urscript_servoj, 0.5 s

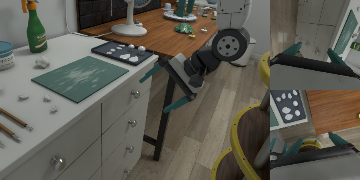R joints 3 29 -4 103 -10 47 0, 587 -231 330, 0 0 -100, 0 -100 0, 110. L joints -17 56 -12 140 8 -51 94, 535 101 129, 62 0 -79, 79 0 62, 110. Camera 355 607 467, 38 -76 -53, -87 -49 8
servoj([0.0560, 0.5008, -0.0735, 1.7994, -0.1680, 0.8286, -0.0075]) # right
rq_move(0) # right
servoj([-0.3052, 0.9742, -0.2026, 2.4407, 0.1362, -0.8967, 1.6392]) # left
rq_move(0) # left

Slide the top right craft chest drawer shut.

halt
